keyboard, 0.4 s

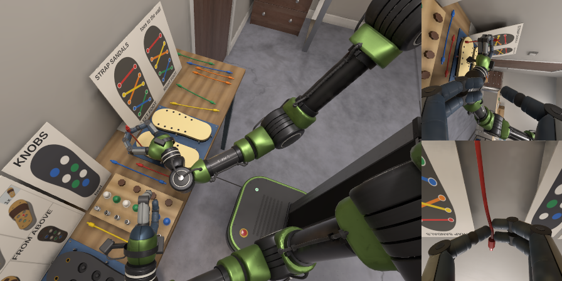R -245 605 366, -92 -12 36, -37 10 -92, 1, tips 0 -9 130, 12 8 131, -12 9 131. L -131 535 146, -6 27 96, 6 -96 27, 27, tips 0 22 129, 12 -21 131, -12 -21 131. Base. Camera 1586, 3 87 49, 100 -3 0

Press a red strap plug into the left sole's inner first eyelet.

R> d8 f4 w18 k25 e1 j10 x1
